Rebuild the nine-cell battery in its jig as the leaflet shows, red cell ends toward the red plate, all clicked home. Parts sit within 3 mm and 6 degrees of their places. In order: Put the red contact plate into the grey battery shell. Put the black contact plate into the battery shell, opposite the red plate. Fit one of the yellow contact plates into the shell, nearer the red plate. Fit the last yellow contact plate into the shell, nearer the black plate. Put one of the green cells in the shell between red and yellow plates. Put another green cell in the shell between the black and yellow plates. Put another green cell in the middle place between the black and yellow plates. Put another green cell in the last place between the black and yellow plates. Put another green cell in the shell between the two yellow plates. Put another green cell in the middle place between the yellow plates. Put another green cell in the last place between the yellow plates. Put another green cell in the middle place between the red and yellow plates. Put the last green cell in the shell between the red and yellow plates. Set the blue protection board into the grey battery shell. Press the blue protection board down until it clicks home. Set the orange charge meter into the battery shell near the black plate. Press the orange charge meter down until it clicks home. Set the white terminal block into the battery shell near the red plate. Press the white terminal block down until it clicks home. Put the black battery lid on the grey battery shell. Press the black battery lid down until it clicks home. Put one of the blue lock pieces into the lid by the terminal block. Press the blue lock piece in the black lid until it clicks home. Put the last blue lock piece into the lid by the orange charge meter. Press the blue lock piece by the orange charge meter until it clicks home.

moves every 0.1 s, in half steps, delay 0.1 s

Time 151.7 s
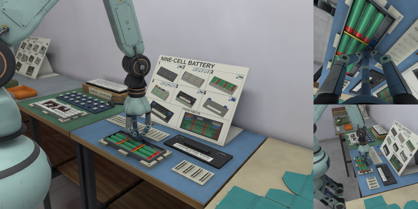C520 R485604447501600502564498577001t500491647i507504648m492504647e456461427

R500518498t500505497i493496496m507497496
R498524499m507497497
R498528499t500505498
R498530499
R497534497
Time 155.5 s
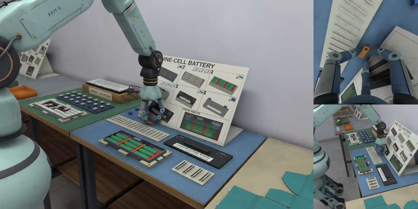C520 R495608494500600500563500578032t500476646i521512646m479512647e457482449

R500516500
R500510500
hold
hold
Rt500511501i491495501m510495501
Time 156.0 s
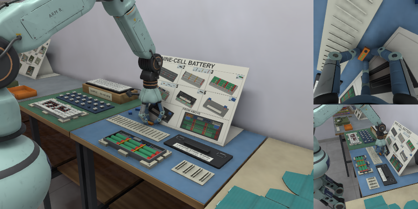C520 R495610494500600500563500578032t500476646i521512646m479512646e458483450

hold
Rt500511500i490495500m510494500
Rt500501498i498499498m502498498
Rt500503496i496497496m504497496
Rt500503497
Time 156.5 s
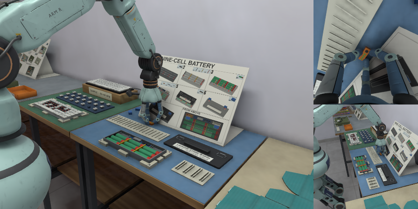C520 R495610494500600500563500578020t500482647i515509646m485509647e458483449

R498500499t500505498i496497498m505496498
R500488500m503496499
R496474493
R487462481
R471460460t500506498i500496500m500497499
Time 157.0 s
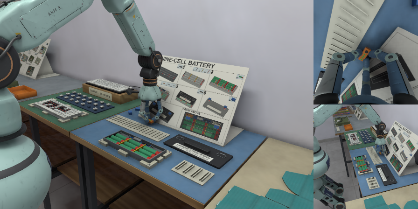C520 R494606493500600500563500578016t500482647i512509645m488509646e457480448

R454466433502500500500
R443478415502502501500
R434488403i498497498m502497498
R437498407500502500500
R444506419
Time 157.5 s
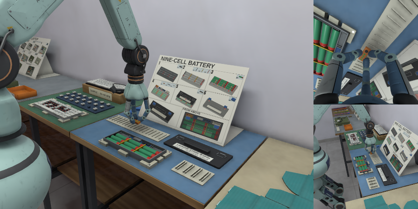C520 R479600469501600502563498577015t500482647i512509645m489509645e449462436

R458512441
R477516465500500502500
R490514486
R497508497
hold
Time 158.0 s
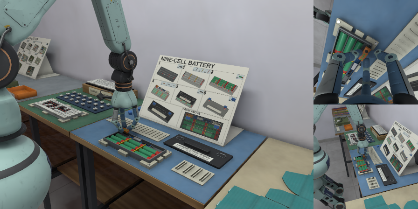C520 R473603460500600502564498577015t500482647i512509645m489509645e449460434

hold
R502502500500498500500
R503504497500496500500
R503506497
R502506500500498500500
R500506502
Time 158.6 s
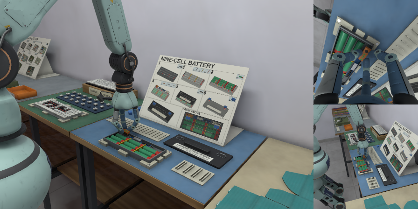C520 R473604460500600502562498578015t500482647i512509645m489509645e450462435

hold
hold
hold
Rt500505498m501497499
Rt500503498i501499500m499499500
Rt500498499i506501501m494501501
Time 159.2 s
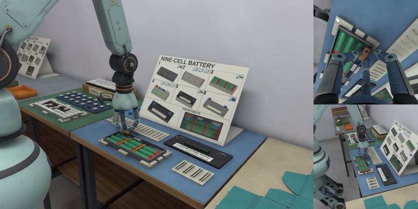C520 R473604460500600502562498579016t500482647i512509645m489509645e450462435

Rt500494500i509503502m491503502
Rt500494500i509503502m491503502
Ri507503501m492503501
Rm496502501
Ri501501500m499501500
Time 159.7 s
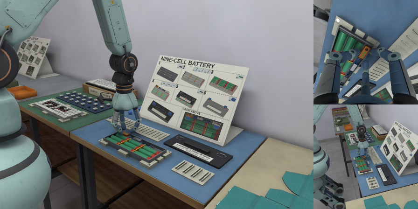C520 R473604460500600502562498579032t500476646i521512647m479512646e450462435

hold
R500498500m501500500
R500496500
R500494498
R500494498
R500496500
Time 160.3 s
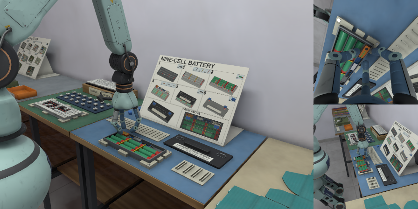C520 R473603460500600502562498579033t500475646i522513647m479512647e449461434

hold
hold
Rt500504500i496497500m504497500
R500500498
R497500497t500504500i496497500m505497500
R497500497500502500500t500504500i495498500m505497500
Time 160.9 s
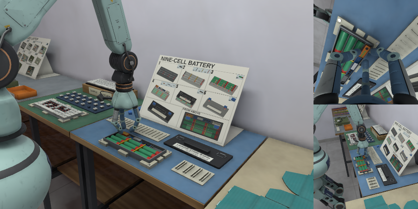C520 R473603460500600502562498579025t500479646i518510647m483510647e449461434

R495500497t500504500i496498500m505497500
R495500495500502500500t500504500i495498500m505497500
R495500495500502500500t500504500i495497500m505497500
R497500497500502500500t500504500m505497500
R500500498t500504500i495497500m505497500
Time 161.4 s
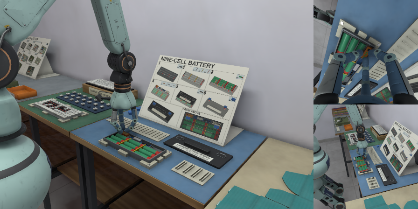C520 R472603459500600502563498577011t500485646i512507647m489506647e449460434

Rt500504501i495497500m505497500
R500506500t500504500i495497499m505497499
R500510500t500505500i495497499m504498499
R500514500t500506500i495497500
R500516500i496498500
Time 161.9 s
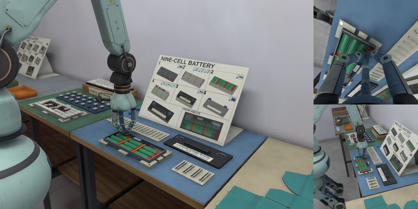C520 R472604459500600502563498577000t500491647i507503647m494502647e449461434

R498522499t500503499i497499499m503499499
R500528498t500506497i494497497m507498497
R499530496m508498497
R497534497t500511494i487495494m513495494
Rt500522486i474487481m526487481
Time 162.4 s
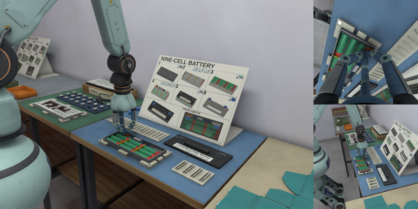C520 R472605459501600503563497577000t500491648i507502646m494501646e450462435

Rt500531477i465482467m536482467
R495524497t500531476i465481466m537481465
R493516498t500531477i465481467m536481466
R496508499m536481467
R496504499
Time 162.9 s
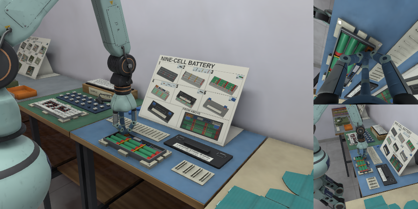C520 R472605459501600503563498577000t500493646i505502645m495501645e450462435

R496504499m536481466
R496504499
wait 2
R497492503t500526481i469483471m532483470
R497478511t500510491i485493487m515493487
R496472542t500490499i508505499m493506499
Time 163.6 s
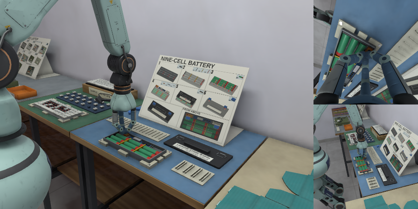C520 R472604459500600502563498577000t500493646i505502645m495501645e449461434

R497474577500498498500t500484500i516511501m484511501
R494480607500496498500
R492488622500496498500
R493494626i505503501
R494494630500496498500t500499500
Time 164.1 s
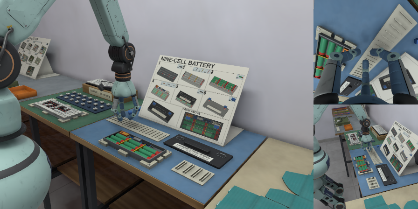C520 R470598484502600501562498579030t500477646i520512646m480511646e443464444

R494496630500496498500
R497498627500496498500
R503500623501498498500
R515502622501498498500
R541506611501500498500
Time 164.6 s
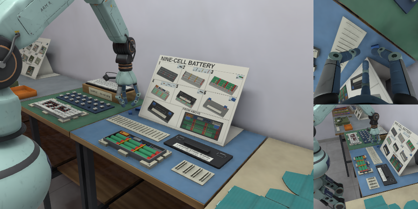C520 R469597519503600500559498580032t500476646i521512646m479512646e441481460

R566514597501504498500
R578520571501506498500
R576524547501506498500
R557522529
R535516516504504499500
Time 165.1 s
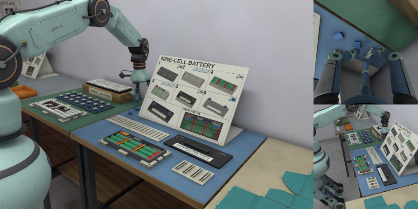C520 R485601539504600499562498578032t500476646i521512646m479512646e447504468

R517508508
hold
R500500500
hold
hold
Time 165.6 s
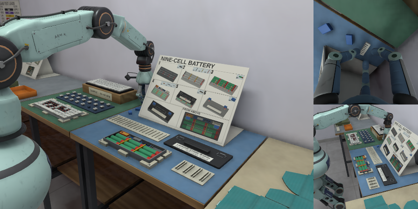C520 R489603541505600501563497577032t500476646i521512646m479512646e449511468

R500508502
R500514502
R502520501
R502522501
R500520502
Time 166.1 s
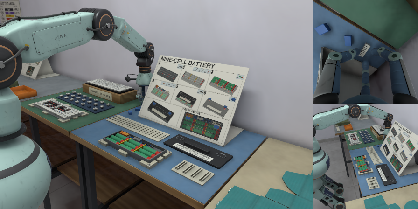C520 R489606542505600501563496577032t500476646i521512646m479512646e449513469

R500518500
R500516500
R500510500
hold
hold
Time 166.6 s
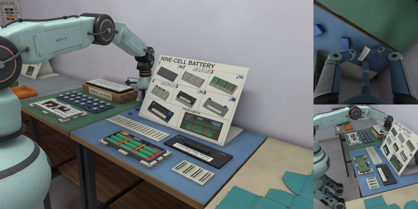C520 R489609542505600501563496577032t500476646i521512646m479512646e449516469

Rt500511500i490494500m510494500
hold
Rt500511500i490494500m510494500
Rt500500499i499499498m501499498
Rt500501497i497497496m503497496
Rm502497496
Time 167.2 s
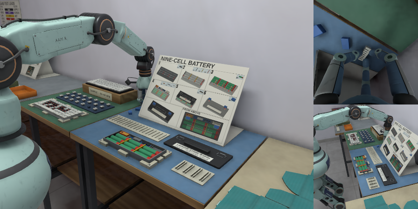C520 R489609542505600501563496577020t500482647i515510647m485509647e449516469

R500498500i498497498m502497498
R500484500i500498500m501498499
R489470497500508500500t500504499m501497499
R467462492500524500500
R444460481502546500500
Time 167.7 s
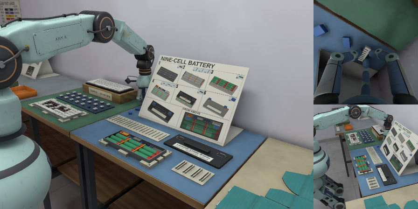C520 R488605541505600501567496574019t500481646i514509645m486509645e448509469

R425464464504568499500
R430470435504582501500
R455474404503590503500
R485482384503590505500
R506488377503588505500i500498499m500496499
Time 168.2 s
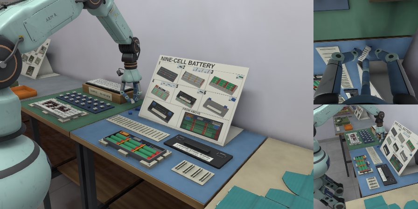C520 R472597524504600501599496513019t500481646i514509645m486509645e442480458

R520492377501586504500
R530498377499588504500
R538502381500588506500t500503499i498498499m503499499
R542504382500590506500
R542506384499588504500
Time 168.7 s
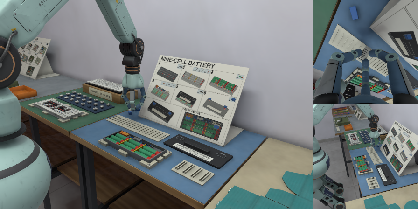C520 R480596491500600502576501435019t500481646i514509645m485509645e448467442

R543506386499588502500
R544506383499590502500
R543506386497588505500
R543506386497586505500
R542508384497588503500
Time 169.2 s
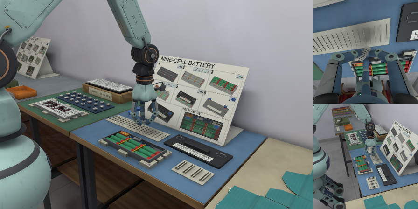C520 R492598459497600502501502400018t500481646i514508645m486509645e457462428

R540510391497582503500t500504499m502497499
R536514406497572503500
R527518429496554501500
R516520457496532499500
R507514480498516499500
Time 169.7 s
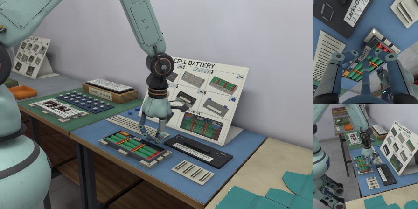C520 R501601435496600503442500419018t500481646i514509645m486509645e463463419

R502506493
hold
hold
R499502502501502498500
R498504500503504497500
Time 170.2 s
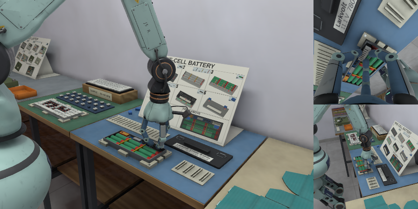C520 R502603432497600502436500423018t500481646i514509645m486509645e465464418

R498504500
R500504500501500498500
R500504502
Rm502496498
hold
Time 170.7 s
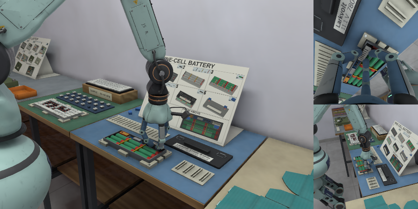C520 R502604433499600504435502424018t500481646i514509645m486509645e465464418

hold
Rt500502499i499499500m501498500
Rt500501500i501500500m500501500
Rt500498500i502501500m498502500
Rt500496500i504502500m496502500
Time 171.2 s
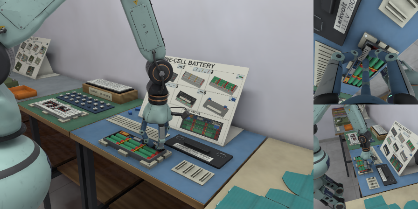C520 R502604433499600504435502424019t500480647i514509645m486509645e465464418

hold
Rt500497500m497501501
Ri503501501m497501501
Ri503501501m497501501
Ri503501501
R500498500i502501501m498501500
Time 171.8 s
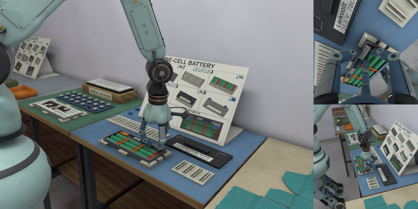C520 R502604433499600504435502424030t500476647i519511646m480511646e465464418

R500496500m499501500
R500494500
hold
hold
hold
R500500500500492500500t500505500i496497500m504498500
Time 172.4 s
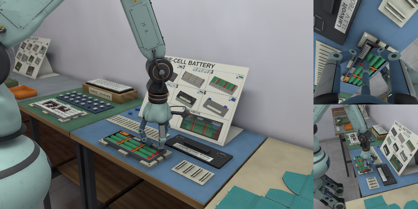C520 R502603433499600504435502424032t500476647i520512647m479512646e465464418

R500500500500480500500
R500500500500458498500t500505500i496497500
R500500500497434497500t500505500i496498500m504498500
R500500502497420497500t500505500i496498500m504498500
R502500501497416497500t500505500i495498500m504498500
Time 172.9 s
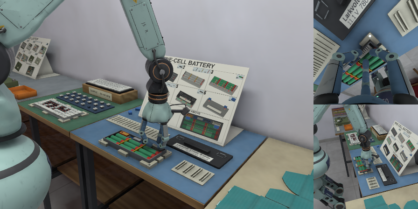C520 R502603433500600502469502405020t500483647i516509647m484510646e464464419

R502500500497418497500t500505500i495498500m504498500
R502500500498426499500t500505500i495497500m504497500
R500500502498446499500t500505500i495497500m504497500
R500500500500468500500t500505500i495497500m504497500
R500504500500488500500t500505500i495497500m504498500
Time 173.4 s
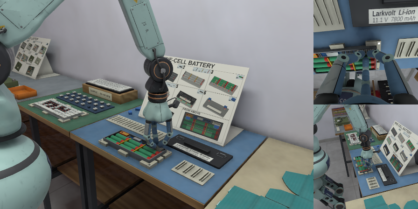C520 R503603433501600500529500404007t500490647i510506647m489506647e464464419

R500508500t500505500i495497500m504498500
R500508500500500500500m505498500
R500512500m505497499
Rt500513492i484490489m515491490
Rt500521486i474484479m525485480
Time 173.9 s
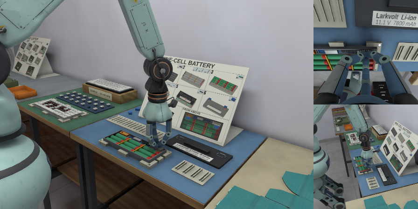C520 R503603433502600500535500406000t500494648i506505648m492505648e464464419

Rt500531476i464478463m535479464
Rt500530478i465478465m534480466
Rt500526482i469480471m531482472
R500506498500498500500t500523485i473482476m527484477
R501504498t500519488i476484481m523487482
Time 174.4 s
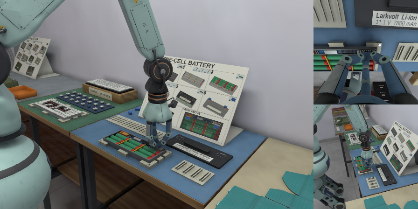C520 R503604433502600500535500406000t500496646i504504646m494504646e464464419

R503504497498498500500
R504504499t500521487i475483479m525486480
Rt500522486i474483478m526485479
R500504502i473482477m526485478
Rt500523485i472482476m527484477
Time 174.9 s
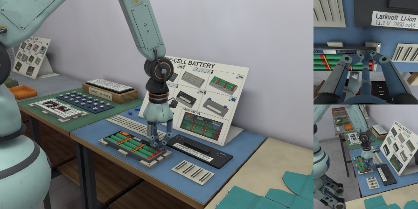C520 R503604433502600499537499407000t500495646i504505647m494504646e464464419

R498502499t500524484i471481475m528484476
Rt500524483i471481474m529483475
R499504496t500525483i470480473m530483474
R501504498t500526482i469480471m530483473
R502502500t500526481i469480470m531482472
R502498500t500527481i468479469m532482471
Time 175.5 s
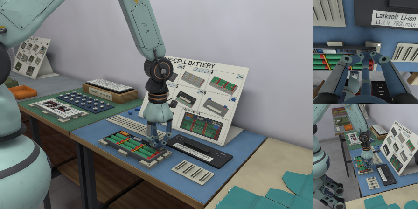C520 R503604433502600500537499407000t500495646i504504647m494503646e464464419

R502492500t500528480i467479468m532481470
R498494500500504500500t500528479i466479466m533481468
R495500503t500529478i466478465m534481467
R495506503i465478464m534480466
R498510500500502500500t500530477i465477463m535480465
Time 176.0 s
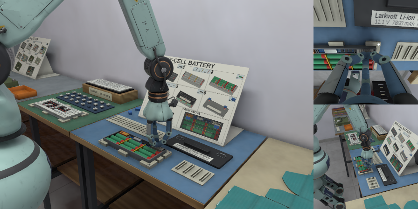C520 R503603433502600499535499406000t500496646i504505647m494503646e464464419

R500510500
R500508500
Rt500525482i470481472m530483473
Rt500530477i465477463m535480465
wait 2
R500510500
R500516500
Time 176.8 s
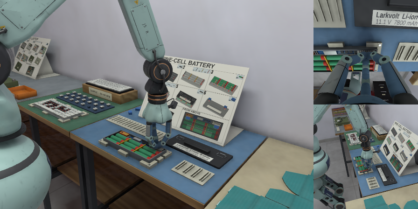C520 R503604433502600500535499406000t500496646i504505646m494503646e465465420

R500520500
R500526500
R500530500500500502500
R500532500i466477464
R500534498
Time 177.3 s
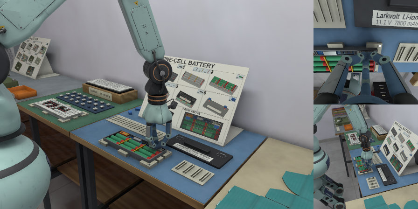C520 R503605433502600500535500406000t500496646i503505646m493504646e465465420

R500532498
R500526500
R500518500
R500510500
R498506500
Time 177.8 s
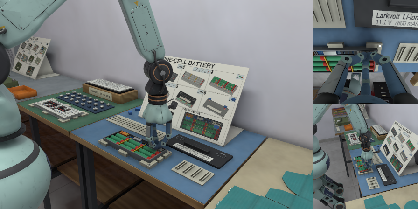C520 R503605433501600500535500406000t500496646i503505646m494504646e465465420

R500504500
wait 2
R500500500t500526481i469479469m532482470
R500496500t500509492i486489486m516491486
R500492500t500489499i508501498m495503498
R500490500t500482500i516507500m487508500
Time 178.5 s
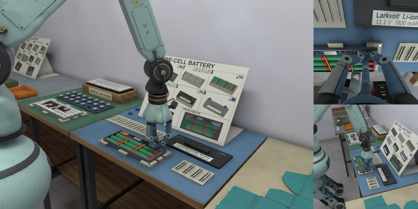C520 R503604433501600500535500406000t500495646i504505646m493503646e465465420

hold
R500498500t500490502
hold
hold
hold
